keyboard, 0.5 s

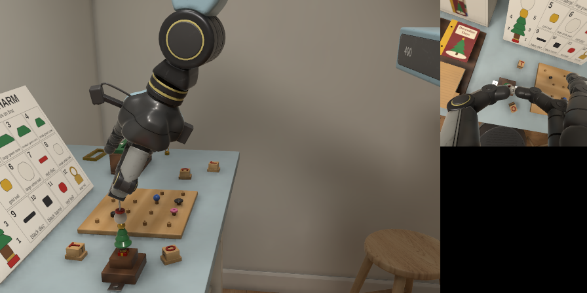R -171 293 686, -48 87 10, -8 -15 98, 8, tips 0 -18 158, 30 109 169, 0 12 160, -30 109 169. Base. Camera 1261, 0 31 95, 100 0 0

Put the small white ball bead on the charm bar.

> f29 s1 x1 thumb 0 -2 1 middle 0 3 1 ring 0 1 -1
